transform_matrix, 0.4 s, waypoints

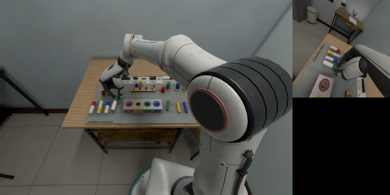R 410 451 908, -5 -10 -99, -11 99 -9, 0, tips 32 48 179, 30 84 178, 8 51 103, -13 47 96, -28 48 88. Camera 15 178 1435, 61 16 -78, 26 -97 0
matrix: -0.993 -0.106 -0.048 0.410 -0.101 0.990 -0.096 0.451 0.058 -0.090 -0.994 0.908; gripper: 0.000; thumb: 0.032 0.048 0.179; index: 0.030 0.084 0.178; middle: 0.008 0.051 0.103; ring: -0.013 0.047 0.096; little: -0.028 0.048 0.088

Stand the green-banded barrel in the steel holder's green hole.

matrix: -0.939 0.151 0.310 0.410 0.080 0.970 -0.230 0.409 -0.335 -0.191 -0.922 0.953; thumb: 0.033 0.057 0.177; index: 0.029 0.074 0.175; ring: -0.014 0.047 0.095; little: -0.026 0.048 0.088
